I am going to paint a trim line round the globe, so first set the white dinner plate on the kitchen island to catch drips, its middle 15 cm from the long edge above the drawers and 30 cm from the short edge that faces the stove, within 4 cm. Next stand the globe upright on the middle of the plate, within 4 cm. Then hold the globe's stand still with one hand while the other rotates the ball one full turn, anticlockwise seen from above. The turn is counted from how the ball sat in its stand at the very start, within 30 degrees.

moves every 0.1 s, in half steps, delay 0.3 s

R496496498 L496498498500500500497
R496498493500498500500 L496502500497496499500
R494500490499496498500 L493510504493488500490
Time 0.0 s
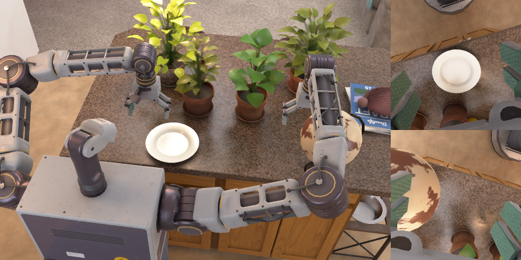C546 R591742493499600500401499513112e577701393 L461745506499600500401499513112e362701500

R490502487498492497500 L491518508487478498500
R486504485498488497497 L488528512482470497491
R487506482500486496500 L484534516477464497500
R485508479500484496500 L484540519474458499490
R485508479498482497500 L485540518472456500500
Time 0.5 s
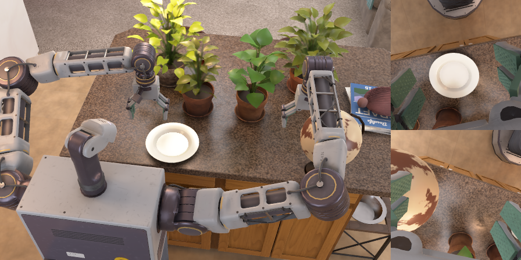C546 R590743491501600499400501508111e578702392 L460749507501600493400501501100e361703500

R483510480497482495496 L485540518472456500491e482534509
R484512481497484495500 L485540518473456498500e478534506
R484514481500484496500 L485540518474456499491e478536506
R485516483500482496500 L485540521472456500500e480536505
R484514484499482494500 L486538520472456500491e480538505
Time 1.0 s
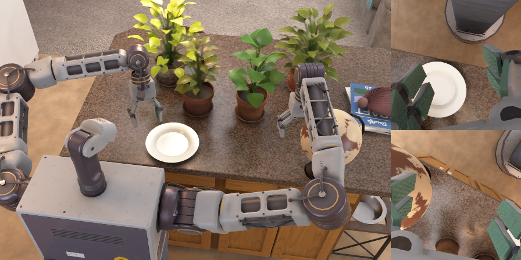C546 R586746486505600498400505492105e578705388 L457760513509595470408496462078e356712503

R485518486497484495500 L487540522472456500500e479540503
R486520488498484497496 L487538522472458500491
R486522488500482496500 L487538522473458502500
R487522487500482496494 L487536522473456502491
R487524487500484496500 L487536522470456501500
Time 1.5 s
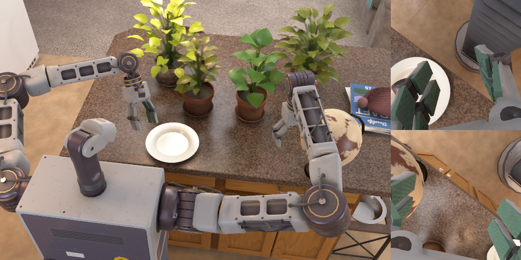C546 R583752483510599498403509476105e578706383 L454772519525585453431481430059e349722504

R486526488500484496500 L486538523470456501491
R485528490500482496500 L487538524472458503500
R488528491500482496500 L487536524472458503496
R489528493500484496500 L487536524472458503500e480528493
R489528493500484496496 L487538524470458504500e483526494
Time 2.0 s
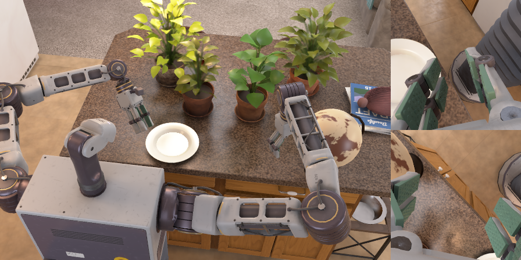C546 R580759480514599500409513461099e577706379 L451783526545571446465458416037e341732503

R489528493500486496500 L486536527470458504500e484526493
R489532493500486496500 L486538527470458504500e479530489
R490528494500484496500 L487534529470458501500e479526489
R492530495500484496497 L486538527469458502500
R491530496500486496500 L486540527470458504500
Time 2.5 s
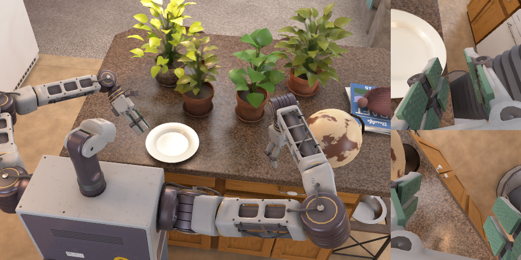C546 R577768479518598502416516447095e576706377 L448793533563558449499434425034e335740501

R493528497499486494500 L485534530470458504500
R495530499499486494500 L484538528468460505500
R496530500499486494500 L485538530469460502500
R496528500499486494500 L487536529470460501500
R496526500498486492497 L485532525472464503500
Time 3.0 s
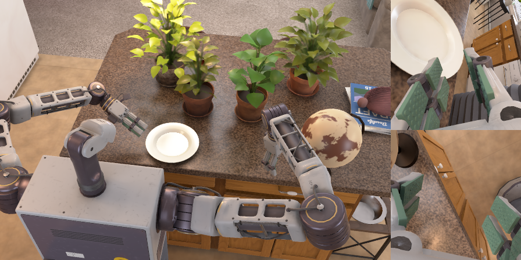C546 R576778478522597504426519436092e575706376 L445804542580547462527416453034e329747498

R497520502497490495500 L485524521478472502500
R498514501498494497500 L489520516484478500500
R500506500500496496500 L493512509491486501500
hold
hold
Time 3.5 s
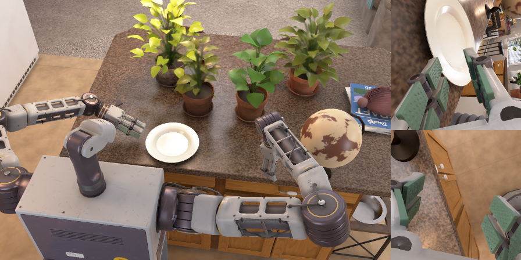C546 R575785479527596504435521427089e577707379 L441814549588541477539409487034e326753495

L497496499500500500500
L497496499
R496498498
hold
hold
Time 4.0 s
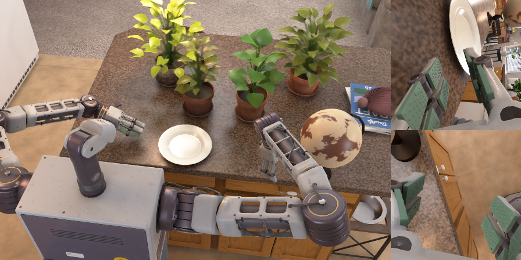C546 R575786479529596505436523426089e577707380 L441815550589541480540409491034e325753494

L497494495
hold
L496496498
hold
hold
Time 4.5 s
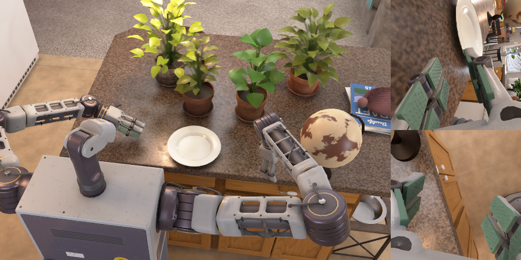C546 R575786479529596504436522426089e577707380 L441814550589541480540409491034e325753494

L505498497
L516498495
L531498493
L543500490
L556500488e538500521
L561500489
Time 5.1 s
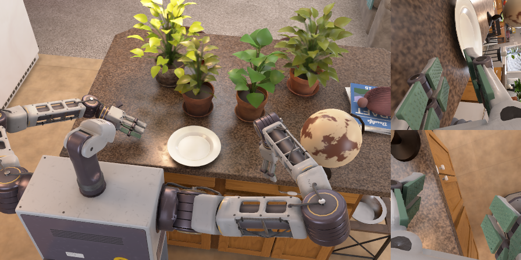C546 R575786479529596505436523427089e577707380 L445815549589541480540409491034e327754495

L557500489500500500500
L549502489
L534498491
L519496493
L505496497
